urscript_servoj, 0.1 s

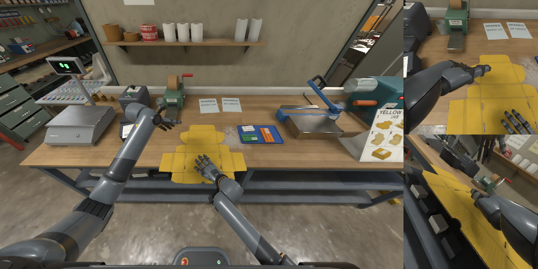R joints -9 15 -39 100 -8 -26 17, 488 -22 844, 32 19 -93, 80 47 37, 27, tips 58 103 74, 33 140 100, 6 153 101, -22 144 97. L joints 26 23 -14 100 35 -86 59, 625 149 1037, -13 -57 -81, -90 -28 34, 49, tips 79 -63 100, 31 -124 114, 6 -133 118, -21 -134 107. Torso joints 779. Base. Head 0 46. Camera 131 0 1535, 70 0 -72, 0 -100 0
servoj([-0.1527, 0.2615, -0.6820, 1.7421, -0.1391, -0.4521, 0.2964]) # right
rq_move(184) # right
set_thumb([0.058, 0.103, 0.074]) # right
set_index([0.033, 0.140, 0.100]) # right
set_middle([0.006, 0.153, 0.101]) # right
set_ring([-0.022, 0.144, 0.097]) # right
servoj([0.4501, 0.4002, -0.2362, 1.7431, 0.6159, -1.4924, 1.0366]) # left
rq_move(125) # left
set_thumb([0.079, -0.063, 0.100]) # left
set_index([0.031, -0.124, 0.114]) # left
set_middle([0.006, -0.133, 0.118]) # left
set_ring([-0.021, -0.134, 0.107]) # left
set_torso([0.779])
set_base([0.000, 0.000, 0.0000])
set_head([0.0010, 0.7996])

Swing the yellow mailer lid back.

set_index([0.034, 0.143, 0.097]) # right
rq_move(0) # left
set_thumb([0.022, 0.011, 0.123]) # left
set_index([0.029, -0.107, 0.124]) # left
set_middle([0.006, -0.109, 0.125]) # left
set_ring([-0.019, -0.114, 0.119]) # left
set_base([0.000, 0.000, 0.0001])
